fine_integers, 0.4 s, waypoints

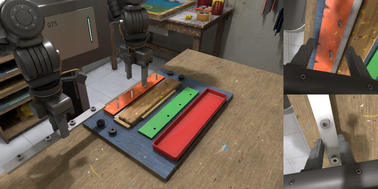R 447 -225 90, 0 0 -100, 99 15 0, 27. L 389 95 86, 0 0 -100, 99 15 0, 60. Camera 904 -340 507, -60 54 -59, 67 74 -2
44719,-22539,9023,20478,23809,10,2719,38911,9490,8582,20452,23813,-16,6027

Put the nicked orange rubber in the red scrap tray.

44670,-22513,9110,20476,23805,14,0,38887,9422,3578,20557,23719,-17,6027
